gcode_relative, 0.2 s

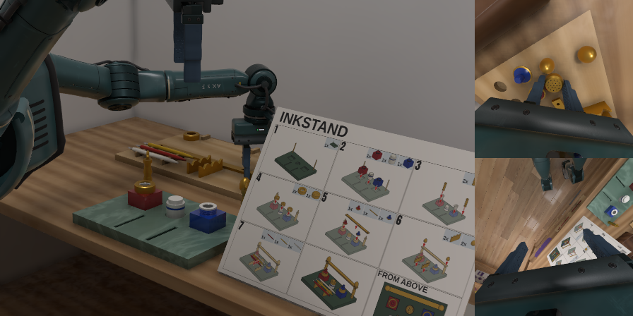R 332 -117 401, 0 0 -100, 0 100 0, 110. L 559 472 31, 1 0 -100, -100 1 -1, 34. Base. Camera 213 -1132 613, 17 93 -32, 98 -17 3

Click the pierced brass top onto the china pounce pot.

T2 G91 G1 X-1.3 Y-1.5 Z19.5 A-0.3 B0.4 C-0.5 S0.4
